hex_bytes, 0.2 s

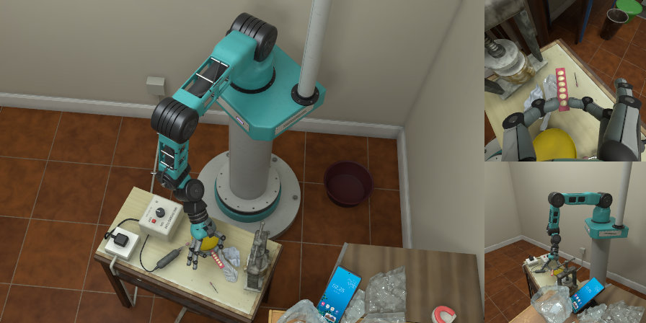R -56 1724 677, 32 71 -63, -85 -8 -52, 10, tips 0 -15 108, 19 72 119, 0 9 109, -19 76 116. Camera 2391, 2 86 51, 100 -2 0

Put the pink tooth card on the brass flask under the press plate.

8447878059D9812620FFF8008008008007D781A8008008008007D4815
